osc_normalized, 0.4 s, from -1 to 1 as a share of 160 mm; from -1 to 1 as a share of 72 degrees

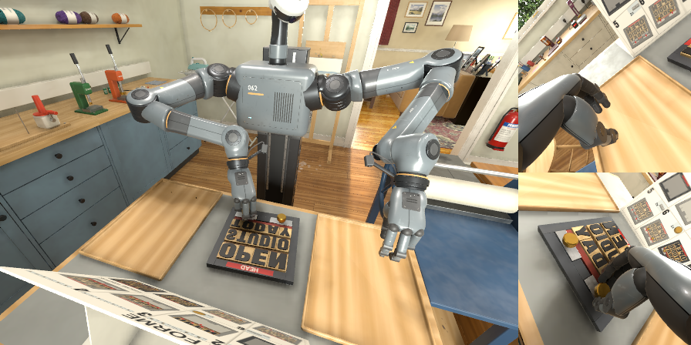R 440 17 49, -10 -7 -99, 86 50 -13, 25, tips 16 26 124, 25 68 124, 6 67 124, -14 43 57. L 513 387 114, 0 0 -100, -100 1 0, 39, tips 16 -18 124, 26 -74 125, 6 -75 125, -13 -40 66. Base. Camera 945 201 538, -80 -23 -55, -29 96 2

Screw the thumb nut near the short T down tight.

[-0.003, -0.003, -0.002, -0.001, 0.003, 0.610, 0.28, 0.001, -0.011, 0.000, 0.004, 0.015, 0.003, 0.000, 0.014, 0.000, 0.000, -0.011, 0.044, 0.000, 0.000, 0.000, 0.000, 0.000, 0.000, 0.19, 0.000, 0.000, 0.000, 0.000, 0.000, 0.000, 0.000, 0.000, 0.000, 0.000, 0.000, 0.000, 0.000, 0.000, 0.000]
